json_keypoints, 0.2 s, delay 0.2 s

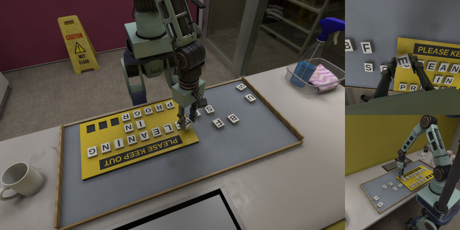R 472 3 835, 0 0 -100, 38 -93 0, 41. Base. Camera 904 -190 1400, -64 20 -74, 33 94 -4
{"arm": {"points": [471.4, 3.1, 955.4, 460.2, 31.5, 835.5, 483.1, -24.8, 835.4]}, "base": [0.0, 0.0, 0.000]}

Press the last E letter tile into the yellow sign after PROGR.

{"arm": {"points": [410.2, -101.9, 958.0, 390.9, -85.4, 838.1, 428.6, -118.3, 837.9]}, "base": [-0.1, 0.1, 0.000]}
